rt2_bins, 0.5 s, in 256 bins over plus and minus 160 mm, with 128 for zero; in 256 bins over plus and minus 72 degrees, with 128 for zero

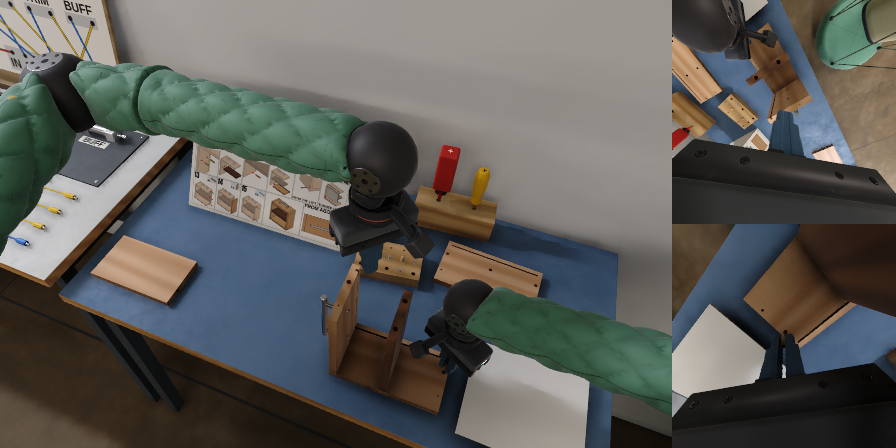R 622 -267 62, 0 0 -100, 51 86 0, 6. L 591 -105 343, 0 1 -100, -71 71 0, 0. Base. Camera 181 -216 931, 60 24 -76, 37 -93 0

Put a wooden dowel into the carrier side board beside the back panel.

0 131 129 119 128 128 129 255 128 128 128 128 128 128 255 128 128 128
